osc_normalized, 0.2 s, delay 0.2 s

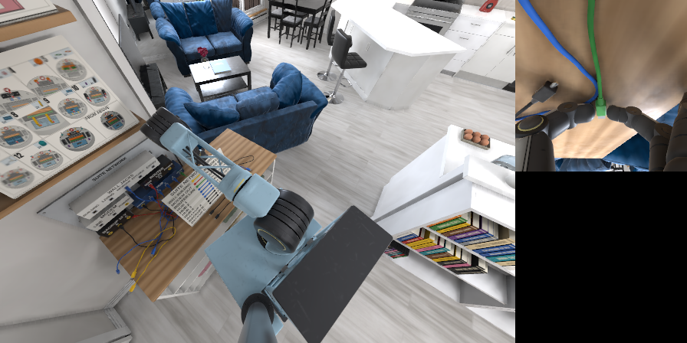R 843 -60 828, 24 -33 -91, 88 47 6, 15, tips 0 -21 157, 30 123 158, 0 18 160, -30 124 157. Base. Camera -7 158 1898, 41 -35 -84, -65 -76 0

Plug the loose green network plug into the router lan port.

[0.003, -0.001, -0.003, 0.000, 0.000, 0.000, 1.00, 0.000, -0.009, -0.001, 0.000, -0.007, 0.007, 0.000, -0.004, -0.010, 0.000, 0.000, 0.000, 0.000, 0.000, 0.000]
